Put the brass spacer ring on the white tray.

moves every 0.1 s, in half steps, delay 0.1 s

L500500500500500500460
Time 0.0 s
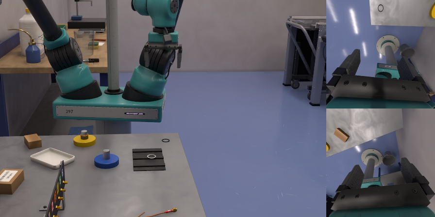C518 R348575585500600501400500508094 L501580603500600500400500507094

L492504497500504500460
L479508490500508500460
L461518480500512500464
L442528470500516500500
L425534460500518500500
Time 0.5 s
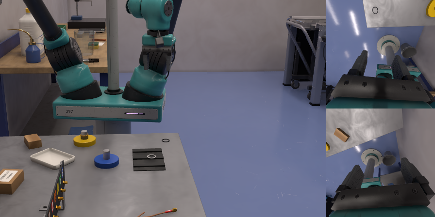C518 R348575585500600501400500508094 L495583600500600500401500514057

L415536458500520500500
L410540454500520500500
L408540454498520500500
L408542454498522502500
L410542454500522502500
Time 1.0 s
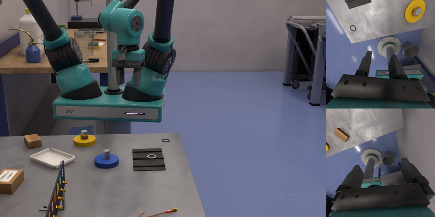C518 R348575585500600501400500508094 L471593587501600500406501533044

L412542454500520500500
L412546456498520500500
L419552459498520502500
L425560460500518502500
L438562469500516500500
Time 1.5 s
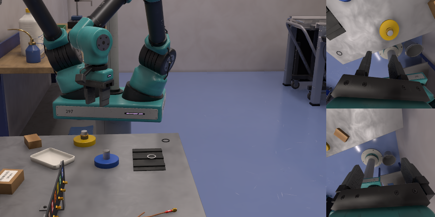C518 R348575585500600501400500508094 L447606575500600500414500551044

L455560479498514500500
L476550487498510500500
L489538493
L498522498
hold
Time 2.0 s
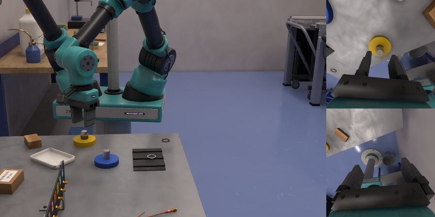C518 R348575585500600501400500508094 L439620570500600500419500558044

hold
L500502500500500500494
L500512500
L502524498
L502532498
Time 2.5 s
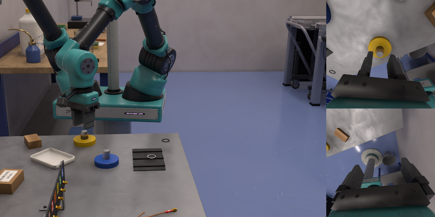C518 R348575585500600501400500508094 L439622570500600500419500558038

L502532498
L502524498
L502518500
hold
L500502500
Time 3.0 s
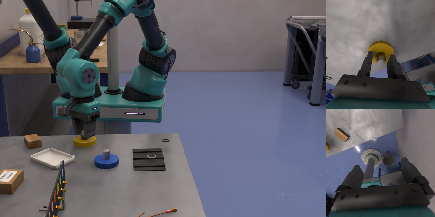C518 R348575585500600501400500508094 L439629570500600500419500558038

hold
hold
L500500500500500500497
hold
L500500500500500500497
hold
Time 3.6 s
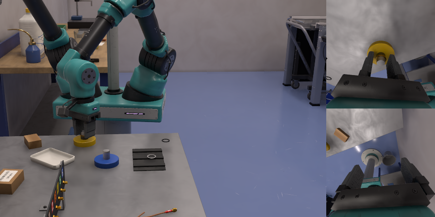C518 R348575585500600501400500508094 L439629570500600500419500558032

L500500500500500500497
hold
L500500500500500500497
hold
L500500500500500500497
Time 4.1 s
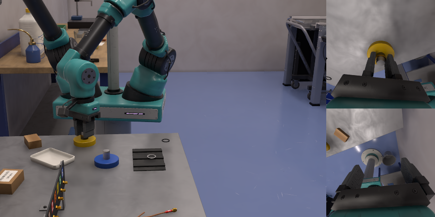C518 R348575585500600501400500508094 L439629570500600500419500558025

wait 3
L500492500
L500484500
L500474500
L500468496
L490464481
L480468462
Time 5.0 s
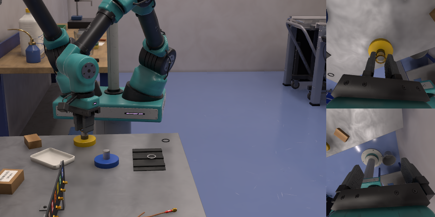C518 R348575585500600501400500508094 L439624570500600500419500558025

L469480443
L461490426
L456498418
L456504418
L459514422
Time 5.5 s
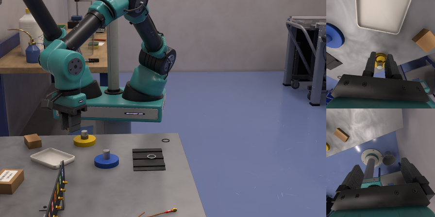C518 R348575585500600501400500508094 L430618553500600500419500558025

L464522432
L474532447
L482538468
L490534483
L495526494
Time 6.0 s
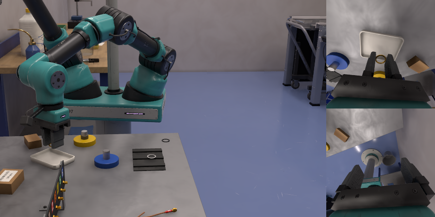C518 R348575585500600501400500508094 L422625537500600500419500558025

L500512498
hold
hold
L500500500
L500502500
L500510498
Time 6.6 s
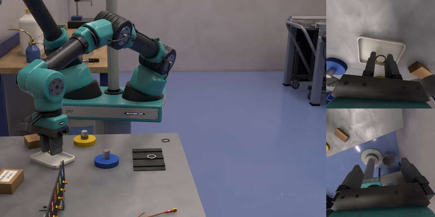C518 R348575585500600501400500508094 L422628536500600500419500558025

L502516498
L502520498
L502520500
L500518500
L500512500
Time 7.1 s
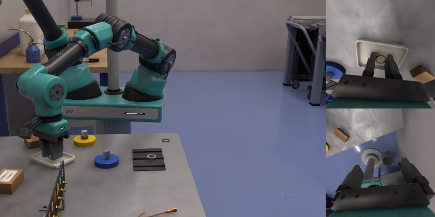C518 R348575585500600501400500508094 L422633536500600500419500558025

hold
L502502498
hold
L500500500
L500500502500500500509
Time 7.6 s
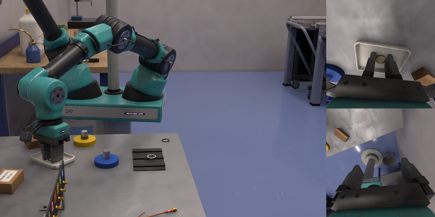C518 R348575585500600501400500508094 L422634536500600500419500558025

L500500500
hold
hold
L500498500
L500486500
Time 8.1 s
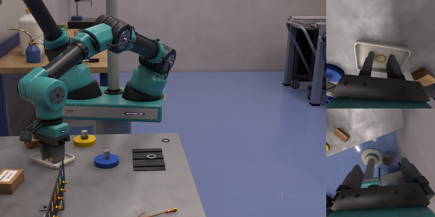C518 R348575585500600501400500508094 L422634536500600500419500558034

L500468500
L500444504
L503426510
L506416517
L509424525
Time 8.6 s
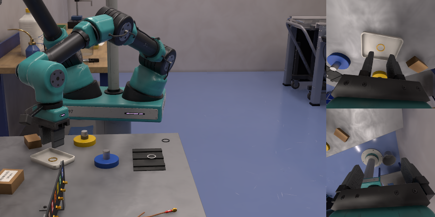C518 R348575585500600501400500508094 L422620537500600500419500558034

L509442523
L508464515
L503482508
hold
hold
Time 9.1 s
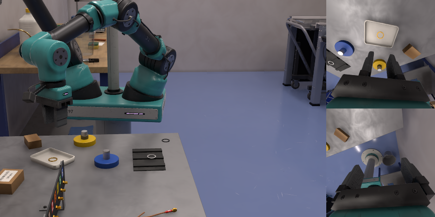C518 R348575585500600501400500508094 L424609542500600500419500558034

hold
hold
hold
hold
hold
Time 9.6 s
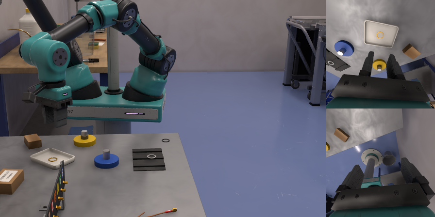C518 R348575585500600501400500508094 L424609542500600500419500558034

hold
hold
hold
hold
hold
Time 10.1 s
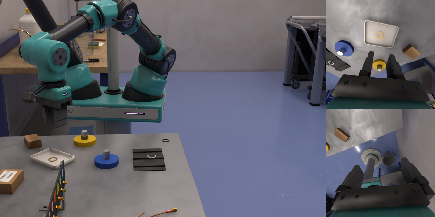C518 R348575585500600501400500508094 L424609542500600500419500558034

done
